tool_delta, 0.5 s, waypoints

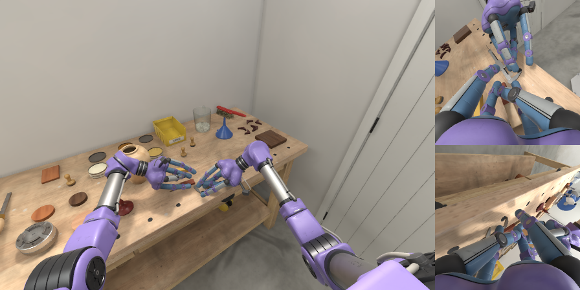R -44 638 573, -75 64 -14, -66 -72 21, 0, tips 0 28 160, 32 5 190, -1 36 190, -31 4 190. L -127 594 590, 85 49 20, 38 -30 -87, 0, tips 0 -29 159, 32 -5 189, -1 -37 190, -32 -4 190. Camera 667, 0 57 82, 100 0 0

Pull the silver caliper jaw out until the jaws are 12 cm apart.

R498496502501500501500t500500500i500500500m500498499r486491502 L494495537501502499500t500499500i500500500m500502500r500500500
